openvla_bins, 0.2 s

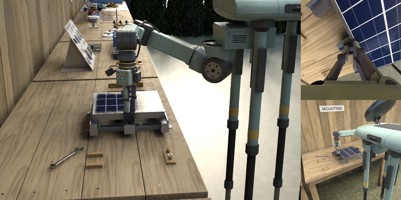R -80 26 1535, 1 95 31, 38 -29 88, 11. Base. Camera 599, -1 -95 -31

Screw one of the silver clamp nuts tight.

128 128 128 128 209 154 0 128 128 128
